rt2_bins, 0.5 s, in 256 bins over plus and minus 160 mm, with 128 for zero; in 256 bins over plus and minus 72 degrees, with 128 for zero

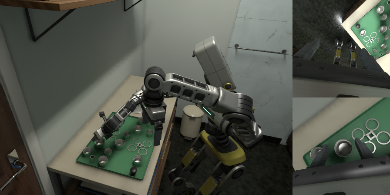R 651 -206 80, 32 -52 -79, -85 -52 0, 71. L 494 176 402, 0 0 -100, 0 -100 0, 110. Base. Camera 706 674 869, -30 -80 -52, -94 33 5

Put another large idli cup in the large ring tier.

0 128 128 102 128 128 128 91 128 128 128 128 128 128 0 128 128 128
